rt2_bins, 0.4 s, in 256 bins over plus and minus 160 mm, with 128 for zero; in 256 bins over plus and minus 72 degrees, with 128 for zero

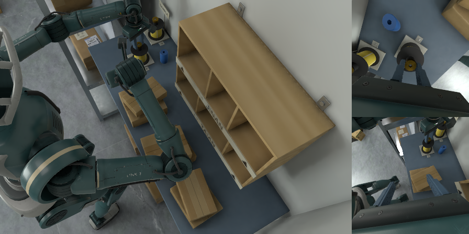R 381 -92 313, 20 54 -82, 94 -34 0, 82. L 613 114 114, 0 -1 -100, -100 -2 0, 28. Base. Camera 116 -558 1053, 34 29 -90, 69 -72 2

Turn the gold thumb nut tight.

0 128 128 128 128 128 128 64 128 128 129 128 127 42 255 128 128 128
